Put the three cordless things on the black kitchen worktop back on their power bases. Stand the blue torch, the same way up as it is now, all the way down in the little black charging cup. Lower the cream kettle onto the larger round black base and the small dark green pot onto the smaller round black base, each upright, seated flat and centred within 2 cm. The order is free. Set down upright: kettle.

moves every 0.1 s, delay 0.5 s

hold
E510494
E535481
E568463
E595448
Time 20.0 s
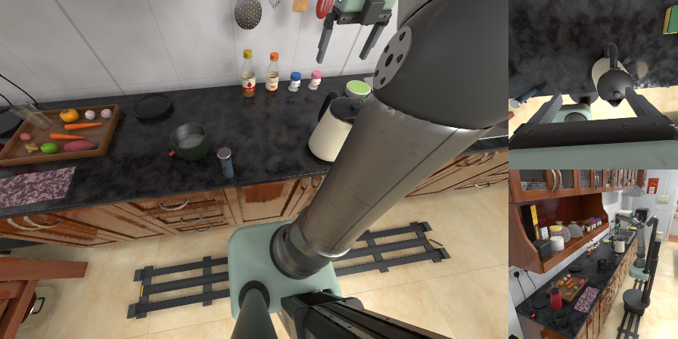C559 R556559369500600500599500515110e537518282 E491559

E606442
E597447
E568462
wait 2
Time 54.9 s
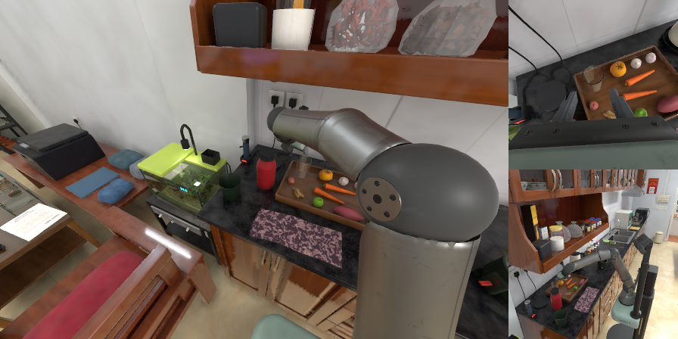C540 R550596390548574547569501427056e541532277 E526540

R547511471499519501500
R545511471500518501500
R545510470500517501500
R545509469499516501500
R544509468499515501500
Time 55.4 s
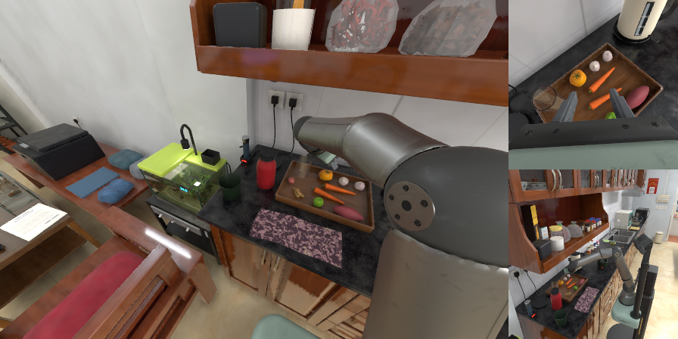C540 R576602374560575527539501408056e544530272 E526540

R542509467500515501500
R541509466500514501500
R541508466499513501500
R541507465499512501500
R540508464500511501500
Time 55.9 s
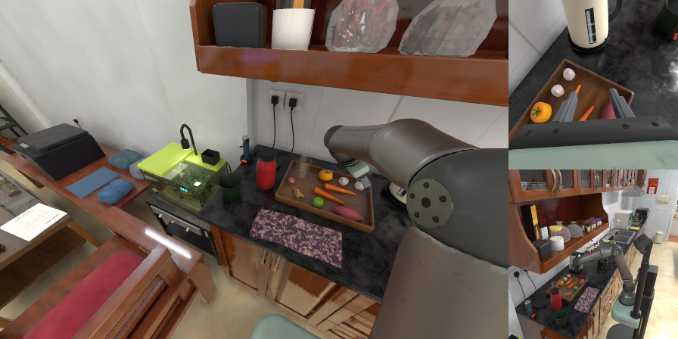C540 R601607357564577506508501400056e549530271 E526540

R538507463500510501500
R537507462500510501500
R537506462500509500500
R536506461500507500500
R535506460500506501500
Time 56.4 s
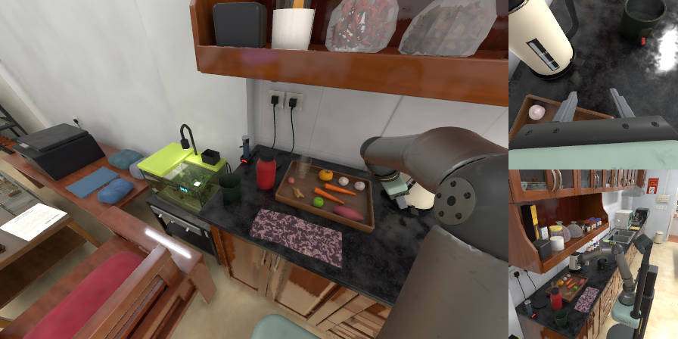C540 R624612337562578490483501401056e554529268 E526540

R535505459500506501500
R534504459500505501500
R532504458500504501500
R531504458500503501500
R531504457500502501500
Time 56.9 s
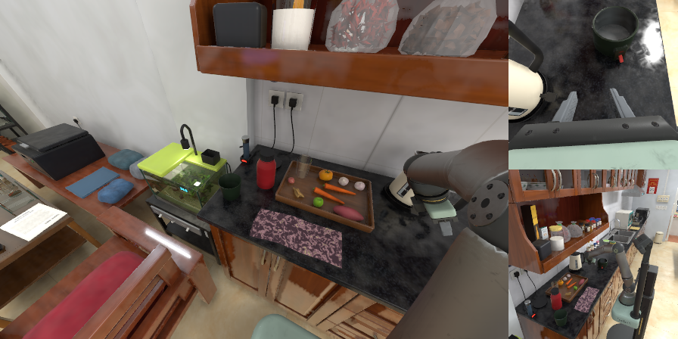C540 R645616316558579480468500405056e559529265 E526540

R530504457500501501500
R529503456
R525502462501500501500
R518501472
R511501484
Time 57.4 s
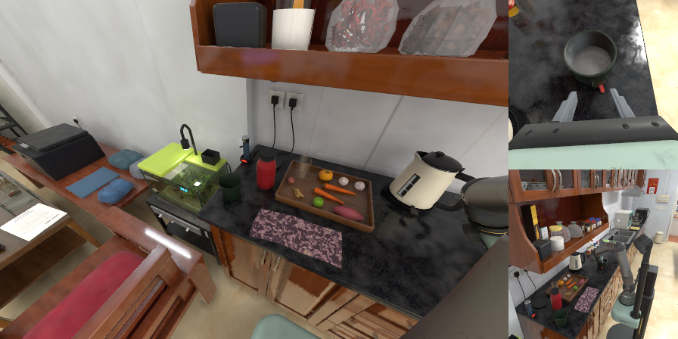C540 R663618292555580476461500408056e565529261 E526540

hold
hold
hold
R500500500
R502505500e505501500
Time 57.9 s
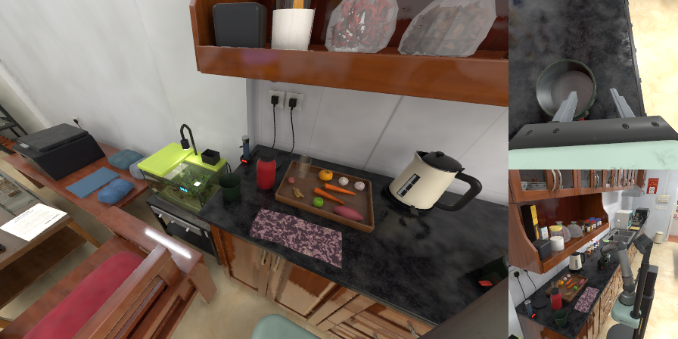C540 R675619274554581477461500408056e569529258 E526540

R504515500e510504504
R508523498
R512528497
R514527495
R513522494
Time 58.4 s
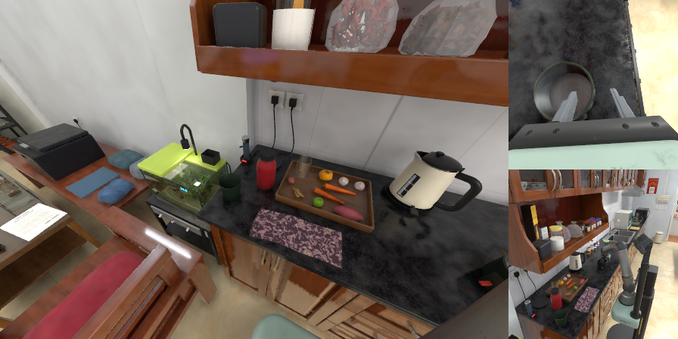C540 R675620274554581477461500408056e570529258 E526540

R510515495
R507509497
R503505498
R501502499
hold
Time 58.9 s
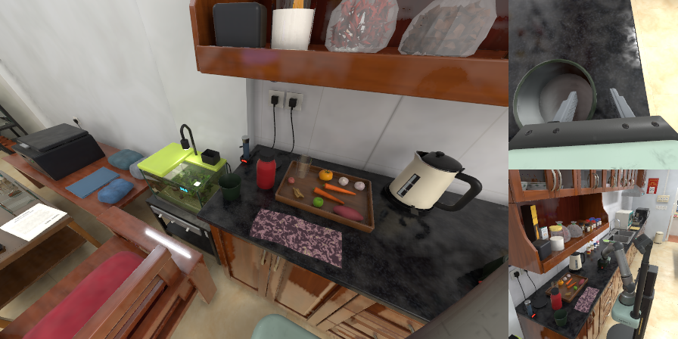C540 R681634272554581477461500408056e579534264 E526540

R500500500500500500460
R500500500500500500460
R500500500500500500460
R500500500500500500482
hold
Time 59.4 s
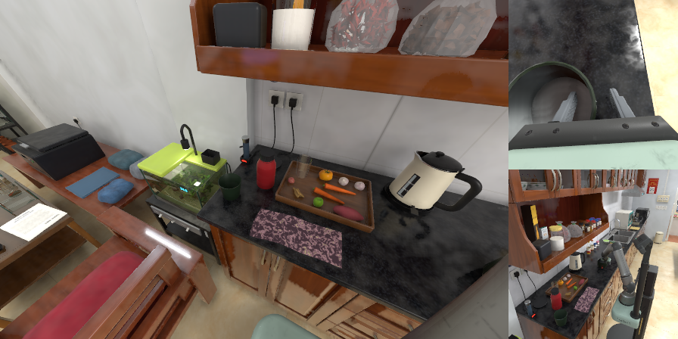C540 R683637271554581477461500408056e581535265 E526540

hold
R500499500
R500492500
R500483500
R500474500
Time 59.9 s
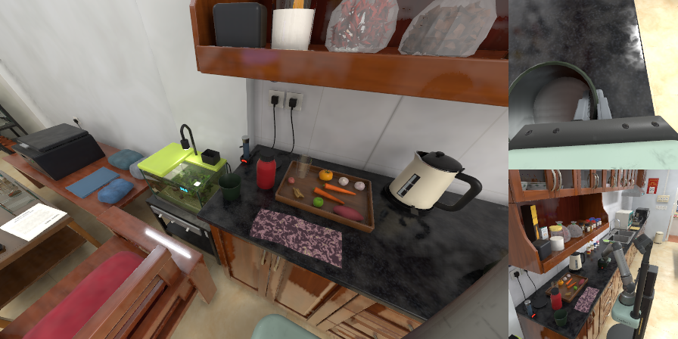C540 R683637271553581477461500408010e582535265 E526540

R501471502
R500472501
R500480501
R500490500
R500496500
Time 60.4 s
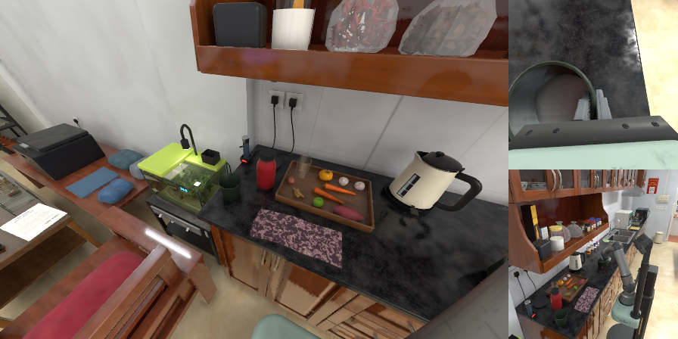C540 R683631271553581476461498408010e579534263 E526540

hold
hold
R491496511
R481494523502500499500
R471492533
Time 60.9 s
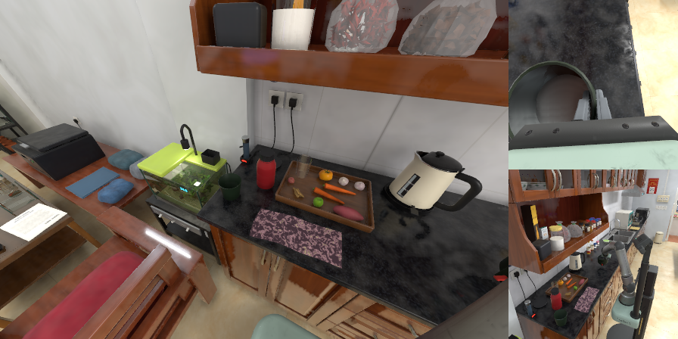C540 R683623271553581476461499408010e577532260 E526540

R466491538502499500500
R464491542
R464491542
R465491542502499500500
R465491542
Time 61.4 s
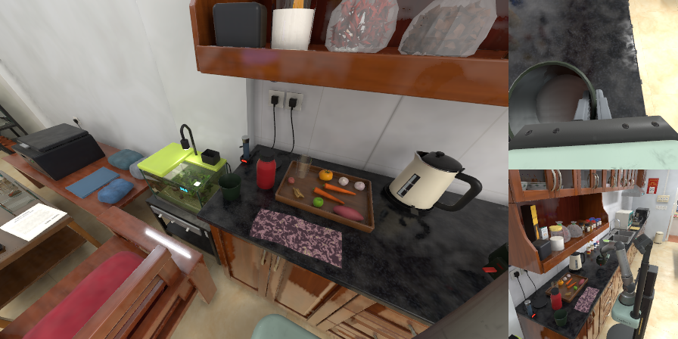C540 R676621280554581477461499408010e572530261 E526540

R465491541502499500500
R464491542502498500500
R464490542502497500500
R465491542501496500500
R466491542501496500500
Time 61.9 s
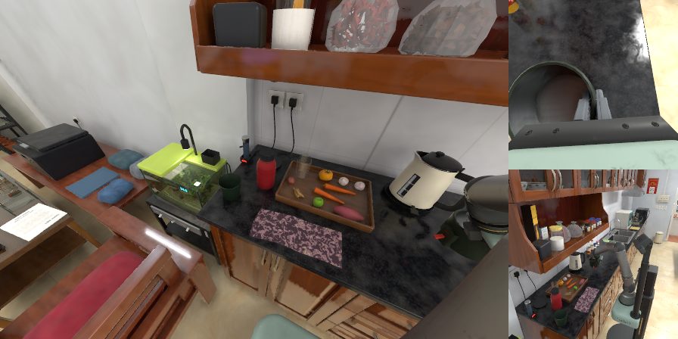C540 R656617303553582478462500407010e563529263 E526540

R466491543502495500500
R465491543502493500500
R466491543502492500500
R466491544502491500500e498505512
R466491543502490500500
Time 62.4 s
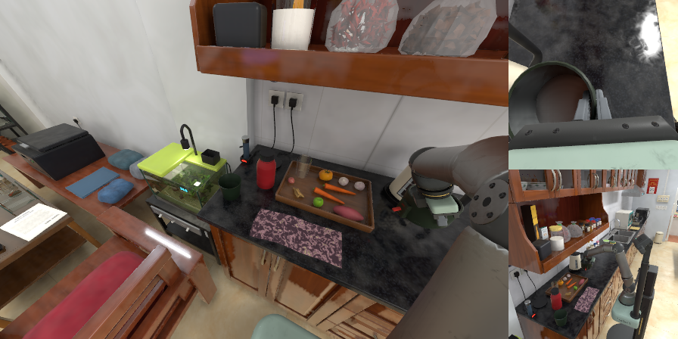C540 R637613326554582482468500405010e559529267 E526540

R467491543502489501500
R466491545501488501500
R466491545501487500500
R466491544502486500500
R466491545502485501500
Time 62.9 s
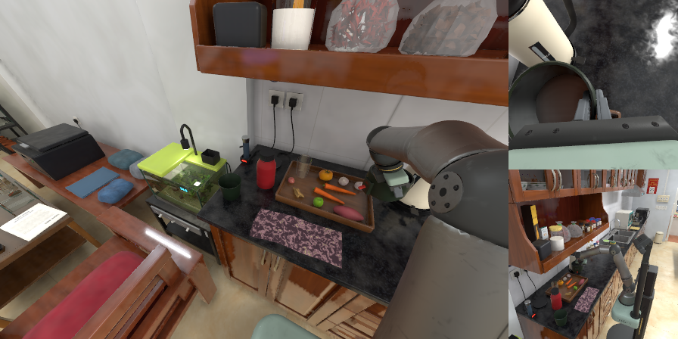C540 R618608350555583491483501401010e556532274 E526540

R467492545502484501500
R467492545502483500500
R466491545502483500500
R466491546502483501500
R466491545502483501500
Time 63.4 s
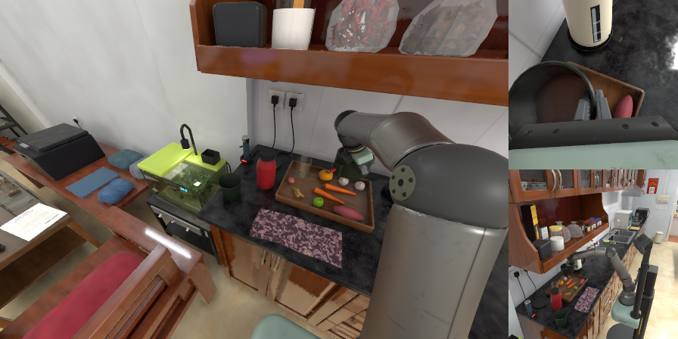C540 R599604375554584506509501400010e553537285 E526540

R466492545502482501500
R465494544502480501500
R466498539502479501500
R468502534501478501500
R470505529501477501500
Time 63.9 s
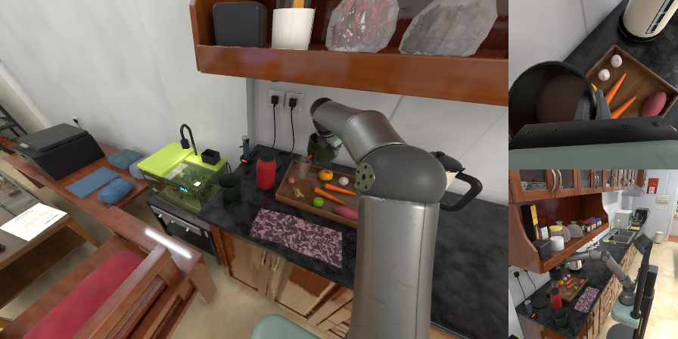C540 R580601401548584523541501409009e550545297 E526540

R471508525501477502500
R473509520501477502500
R475511518501477502500
R476512516501477502500
R476512515501477502500
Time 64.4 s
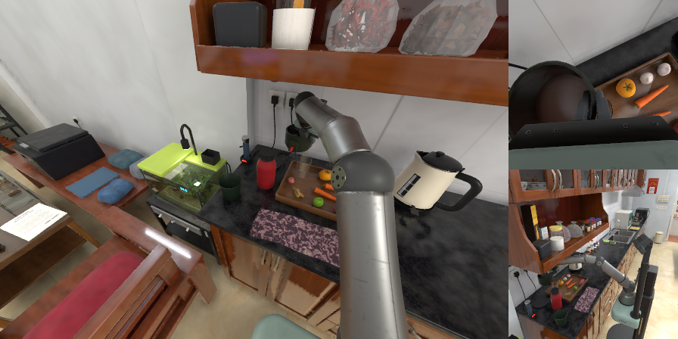C540 R562602422534585540574502433009e548556307 E526540

R476513514500478502500
R475516513500478502500
R476524513500480502500
R479529513500483501500
R486529510500489501500
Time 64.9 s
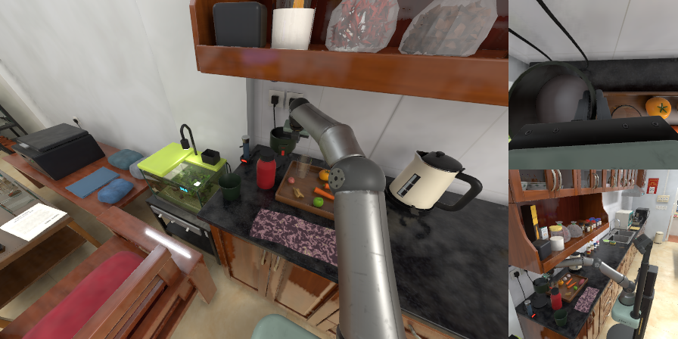C540 R547609432512585551596503473009e551562312 E526540

R492522504
R497510500500499502500
hold
R500498499
hold
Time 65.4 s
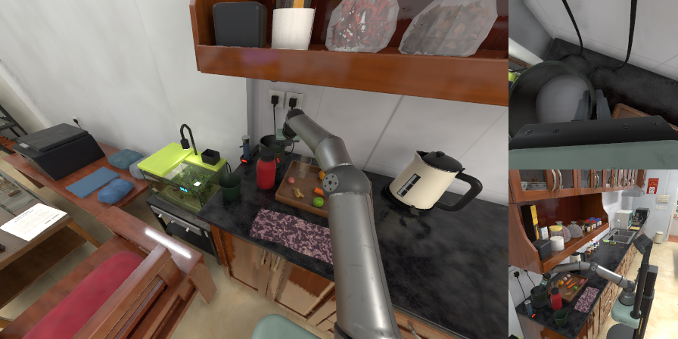C540 R536624439494586551600503506010e552574320 E526540

R500499500500500502500
R501505501
R503511502
R503511501
R501506500500499500500
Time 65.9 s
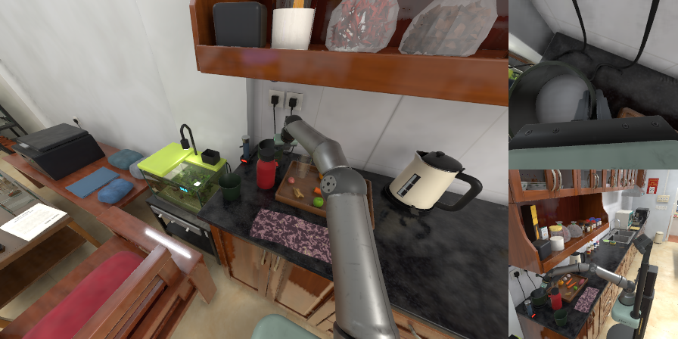C540 R535627440493586551600504507010e553575320 E526540

R500501499e503503503
R499500499e503502502
Re503500501
R499499499500500501500
hold
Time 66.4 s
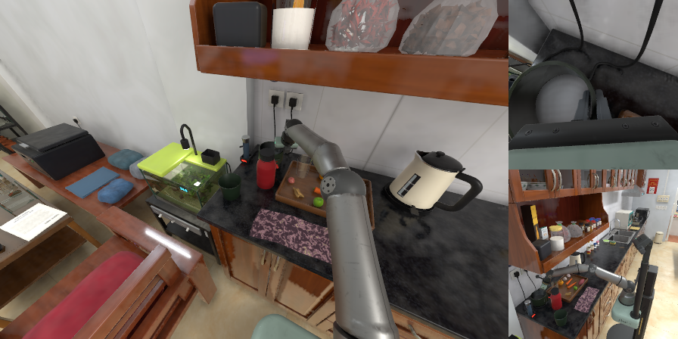C540 R536632441493586551600503508010e553577321 E526540

R500501500500500500538
hold
hold
hold
R500498499
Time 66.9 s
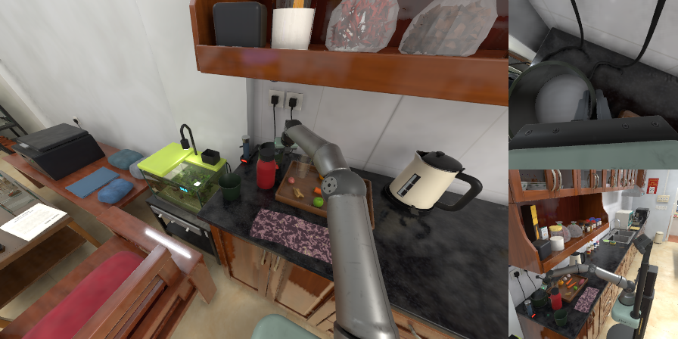C540 R536632441493586551600503508009e554578321 E526540

R500489496
R501478492
R500469489
R497465487
R486465485
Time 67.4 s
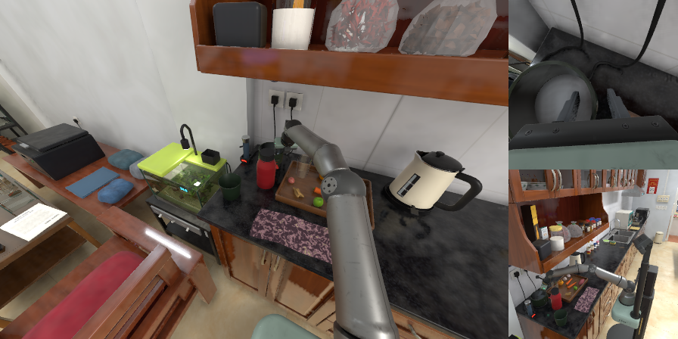C540 R536632441493586551600503508047e554578321 E526540

R474468484
R466471484
R465474485
R472480489
R481487493
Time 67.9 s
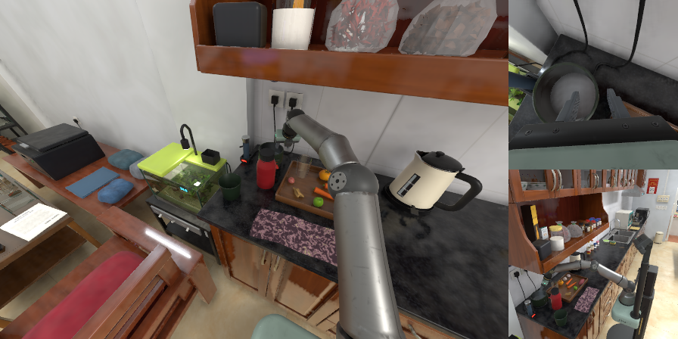C540 R534616434493586551600503508047e554567315 E526540

R491494497
R497498499
hold
hold
hold
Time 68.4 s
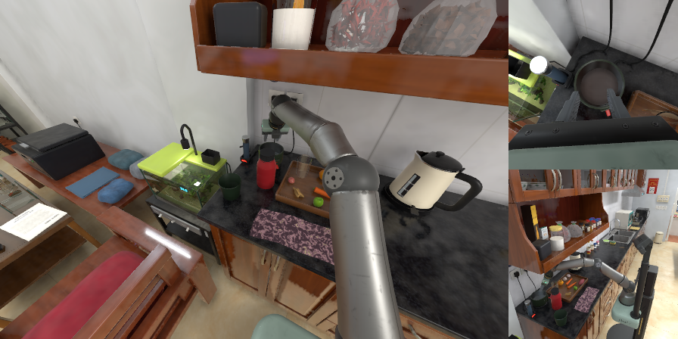C540 R518603427493586551600503508047e546560311 E526540

hold
hold
hold
hold
hold
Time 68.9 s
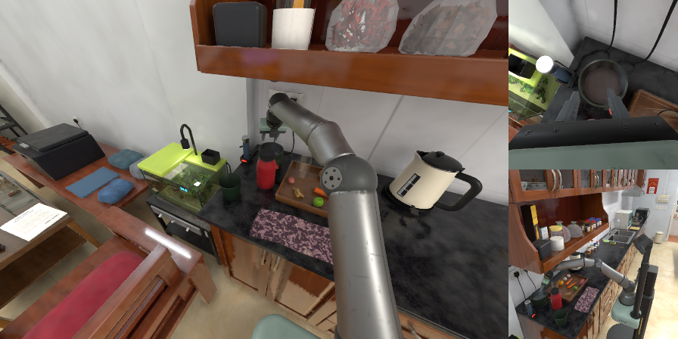C540 R517603427493586551600503508047e546559311 E526540

hold
hold
hold
hold
hold
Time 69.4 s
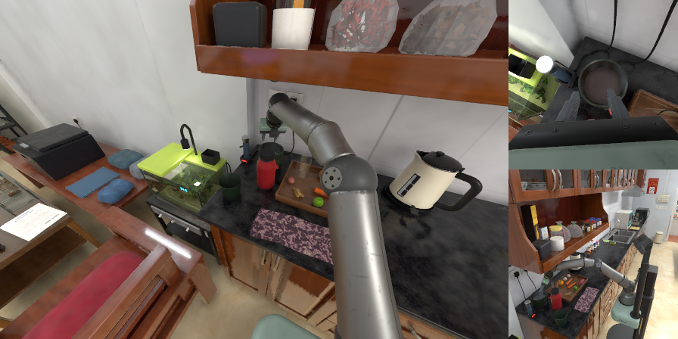C540 R517603427493586551600503508047e546559311 E526540

hold
hold
hold
hold
hold
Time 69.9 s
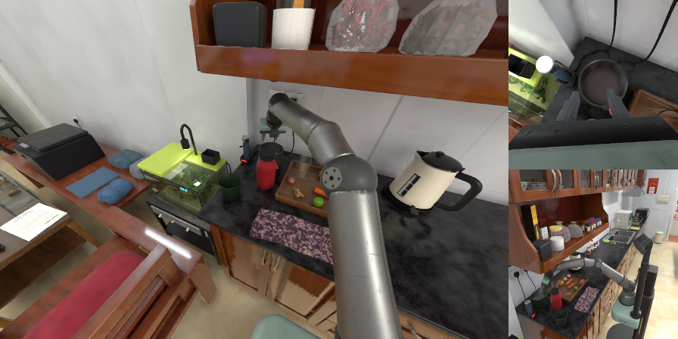C540 R517603427493586551600503508047e546559311 E526540

done
